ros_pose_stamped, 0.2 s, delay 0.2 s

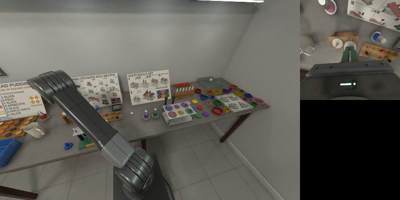R 616 422 163, 0 0 -100, 34 -94 0, 4. Base. Camera -86 -20 685, 74 -20 -65, -27 -96 0
pose: {position: {x: 0.6157, y: 0.4222, z: 0.1633}, orientation: {x: -0.985, y: -0.175, z: -0.001, w: 0.001}}
gripper: {position: 0.0045}
base: {forward: 0.0000, left: 0.0000, turn_left: 0.000}

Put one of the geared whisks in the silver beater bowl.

pose: {position: {x: 0.6151, y: 0.4215, z: 0.2257}, orientation: {x: -0.985, y: -0.175, z: 0.000, w: 0.000}}
gripper: {position: 0.0000}
base: {forward: 0.0000, left: -0.0002, turn_left: 0.000}
